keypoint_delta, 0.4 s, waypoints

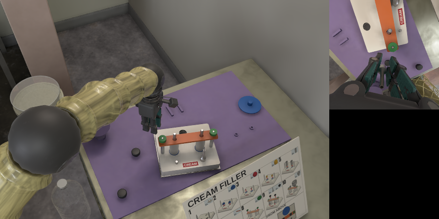R -43 955 720, 0 100 1, -37 0 -93, 21. Base. Camera 1132, 0 77 64, 100 0 0

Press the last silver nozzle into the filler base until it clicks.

R547483459500500477505499521 B500500501
